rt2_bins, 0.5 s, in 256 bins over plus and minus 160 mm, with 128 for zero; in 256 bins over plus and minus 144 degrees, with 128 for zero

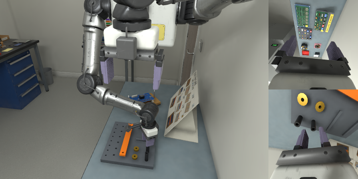R 280 83 102, 0 0 -100, -82 -57 0, 35. L 609 90 607, 0 0 -100, 0 100 0, 94. Base. Camera 948 179 779, -84 -21 -50, -24 97 0

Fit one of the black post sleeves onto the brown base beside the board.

0 128 128 124 128 128 128 160 128 128 128 128 128 128 0 128 128 128
